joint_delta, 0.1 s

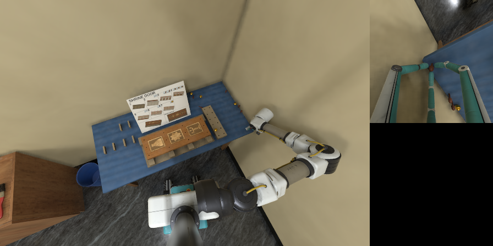R joints 87 81 -124 102 66 -51 -11, 461 -590 34, 14 -15 -98, 71 70 0, 20, tips 0 -16 199, 14 8 199, -14 8 199. Torso joints 453. Base. Camera 39 -21 1156, 43 -5 -90, -13 -99 -1

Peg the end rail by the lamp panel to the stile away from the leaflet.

R499500500500498502501498t500502500i498500500m502499500 B500500500
